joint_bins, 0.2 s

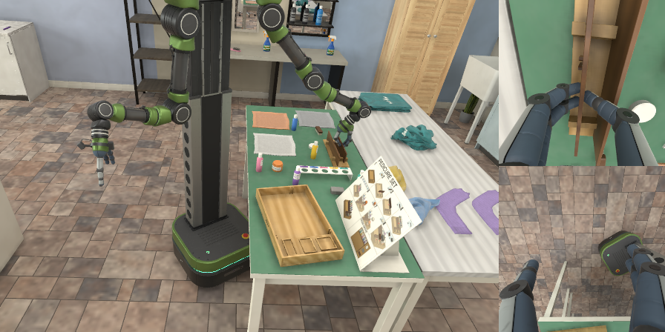R joints 80 0 111 31 -85 132, 208 -619 1043, 0 0 -100, -88 47 0, 126, tips 0 -75 146, 12 74 147, -12 74 147. L joints 60 35 34 -2 -108 -3, 319 639 882, 1 1 -100, -55 -84 -1, 0, tips 0 9 144, 12 -8 146, -12 -8 146. Torso joints 811. Base. Camera 1439 -828 1866, -67 49 -56, 56 83 7

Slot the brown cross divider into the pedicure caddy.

128 129 129 128 126 129 255 128 128 128 128 128 128 128 128 128 128 126 134 128 124 128 0 128 128 128 128 128 128 128 128 128 132 128 128 128
